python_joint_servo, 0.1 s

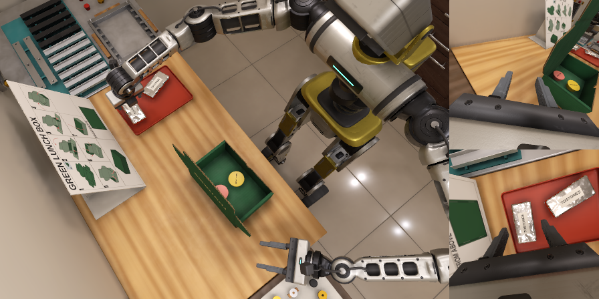R joints 72 40 -73 48 -121 87 96, 570 -445 85, 0 -30 -95, -100 -4 1, 69. L joints 61 72 -89 102 -11 12 -100, 509 228 131, 63 -68 -38, -73 -68 0, 48. Torso joints 478. Base. Camera 620 194 1038, -21 -29 -93, -81 58 0
right.servo_j([1.260, 0.691, -1.268, 0.834, -2.117, 1.519, 1.671])
right.gripper.move(0.069)
left.servo_j([1.070, 1.253, -1.554, 1.788, -0.192, 0.211, -1.738])
left.gripper.move(0.048)
torso.move(0.478)
base.move(0.000, 0.000, 0.000)

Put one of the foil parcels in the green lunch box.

right.servo_j([1.272, 0.658, -1.268, 0.746, -2.124, 1.499, 1.656])
left.servo_j([1.069, 1.254, -1.553, 1.789, -0.192, 0.211, -1.738])
